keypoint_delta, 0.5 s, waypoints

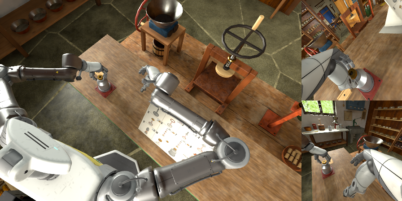R -45 812 477, -50 87 1, 1 0 100, 85, tips 10 0 134, 26 102 136, 7 101 135, -11 44 71. L -320 1000 612, -1 100 -1, -90 -2 -43, 40, tips 14 -23 134, 26 -79 135, 6 -79 136, -11 -43 71. Base. Camera 1155, 0 91 41, 100 0 0

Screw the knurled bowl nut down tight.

R500500499500501497500499506t500500500i500501500m500500500r499500499 L500500499547500476456499530t501495500i500504500m500505500r500500500 B500500500
